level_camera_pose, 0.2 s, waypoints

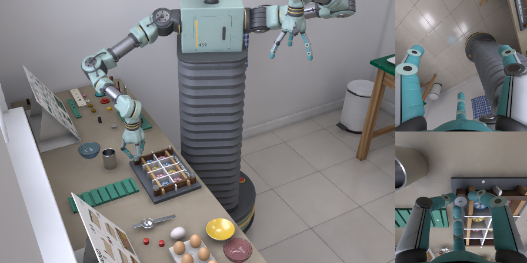R -276 1138 1480, 0 100 -1, 100 0 -5, 27, tips 0 -21 146, 22 11 146, -19 1 144. L 357 694 1564, 0 100 0, -93 0 -37, 142, tips 0 82 147, 71 -41 147, -71 -41 147. Base. Camera 1200, 0 56 83, 100 1 0
R431784620500600499600500495027t500500500i500500500m500500500 L589674641500600500407500463142t500500500i500500500m500500500 B500500500

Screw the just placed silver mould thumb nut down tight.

R431784620500600500593500536035t500493500i500501500m496509502 L589673641
